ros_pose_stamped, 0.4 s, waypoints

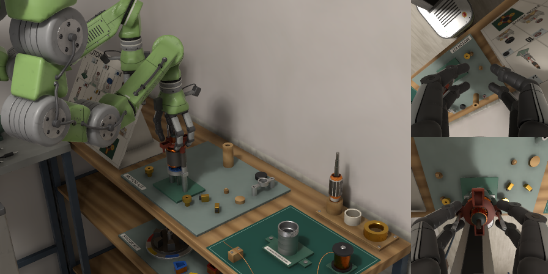R 437 -56 168, 0 1 -100, 1 -100 -1, 56, tips 19 -36 147, 18 36 146, -18 36 146, -18 -35 146. L 427 115 242, 0 0 -100, 58 81 0, 33, tips 18 25 146, 18 -24 146, -18 -25 147, -18 24 147. Base. Camera -329 -1300 927, 51 73 -46, 81 -59 -5
right_pose: {position: {x: 0.4368, y: -0.0556, z: 0.1682}, orientation: {x: -1.000, y: -0.003, z: 0.000, w: 0.003}}
right_gripper: {position: 0.0559}
right_thumb: {thumb_x: 0.0186, thumb_y: -0.0361, thumb_z: 0.1467}
right_index: {index_x: 0.0184, index_y: 0.0358, index_z: 0.1462}
right_middle: {middle_x: -0.0184, middle_y: 0.0357, middle_z: 0.1461}
right_ring: {ring_x: -0.0184, ring_y: -0.0352, ring_z: 0.1461}
left_pose: {position: {x: 0.4271, y: 0.1149, z: 0.2417}, orientation: {x: 0.306, y: 0.952, z: -0.002, w: 0.002}}
left_gripper: {position: 0.0328}
left_thumb: {thumb_x: 0.0182, thumb_y: 0.0246, thumb_z: 0.1462}
left_index: {index_x: 0.0184, index_y: -0.0242, index_z: 0.1462}
left_middle: {middle_x: -0.0184, middle_y: -0.0246, middle_z: 0.1467}
left_ring: {ring_x: -0.0184, ring_y: 0.0243, ring_z: 0.1465}
base: {forward: 0.0000, left: 0.0000, turn_left: 0.000}

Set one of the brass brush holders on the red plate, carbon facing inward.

right_pose: {position: {x: 0.4389, y: -0.0696, z: 0.2382}, orientation: {x: -0.998, y: 0.070, z: 0.008, w: 0.002}}
right_gripper: {position: 0.0439}
right_thumb: {thumb_x: 0.0186, thumb_y: -0.0270, thumb_z: 0.1469}
right_index: {index_x: 0.0184, index_y: 0.0278, index_z: 0.1471}
right_middle: {middle_x: -0.0184, middle_y: 0.0277, middle_z: 0.1471}
right_ring: {ring_x: -0.0184, ring_y: -0.0272, ring_z: 0.1471}
left_pose: {position: {x: 0.4274, y: 0.1142, z: 0.2418}, orientation: {x: 0.306, y: 0.952, z: -0.001, w: 0.001}}
left_thumb: {thumb_x: 0.0182, thumb_y: 0.0253, thumb_z: 0.1462}
left_index: {index_x: 0.0184, index_y: -0.0247, index_z: 0.1463}
left_middle: {middle_x: -0.0184, middle_y: -0.0240, middle_z: 0.1466}
left_ring: {ring_x: -0.0184, ring_y: 0.0236, ring_z: 0.1460}
base: {forward: 0.0005, left: -0.0001, turn_left: 0.000}
